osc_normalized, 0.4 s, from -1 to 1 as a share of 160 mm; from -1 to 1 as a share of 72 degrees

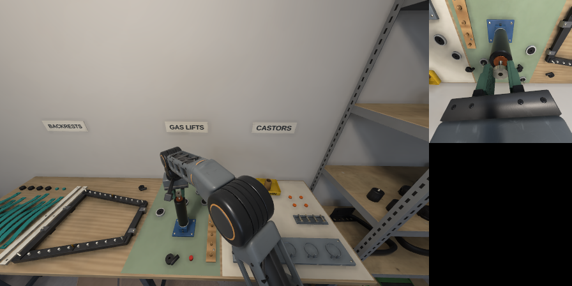R 467 336 267, 0 0 -100, -20 98 0, 27. Base. Camera 31 169 766, 87 2 -49, 2 -100 0

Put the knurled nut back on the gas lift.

[0.000, 0.001, -0.039, 0.000, 0.000, 0.000, 1.00, 0.000, 0.000, 0.000]
